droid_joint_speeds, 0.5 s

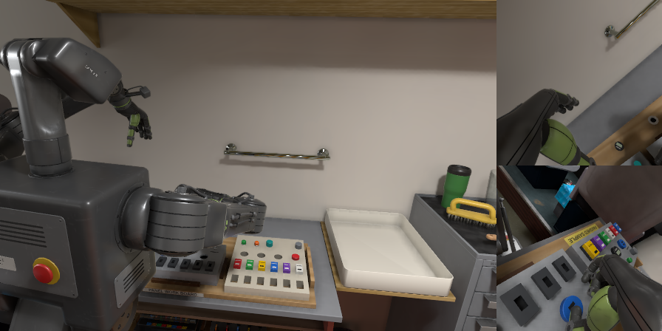R joints 67 15 -85 76 100 -65 -64, 427 47 63, 2 -2 -100, -45 89 -3, 25, tips 16 20 106, 17 75 108, 6 44 74, -10 40 66, -22 39 59. L joints 103 36 -69 96 71 -98 55, 528 148 427, 0 0 -100, -100 0 0, 96, tips 15 12 123, 21 -106 124, 4 -106 125, -13 -107 122, -28 -104 102. Torso joints 462. Base. Camera -393 -434 681, 93 20 -31, 22 -98 3

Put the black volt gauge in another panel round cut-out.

[0.15, -0.14, -0.04, -0.06, -0.28, 0.39, 0.97, 0.72, 0.002, 0.002, -0.003, 0.000, 0.000, 0.000, 0.000, 0.000, 0.000, 0.000, 0.000, 0.000, 0.000, 0.000, 0.000, 0.01, 0.01, 0.01, 0.02, 0.01, -0.01, 0.02, 0.00, 0.000, 0.000, 0.000, 0.000, 0.000, 0.000, 0.000, 0.000, 0.000, 0.000, 0.000, 0.000, 0.000, 0.000, 0.000, 0.000, 0.000, 0.000, 0.000]
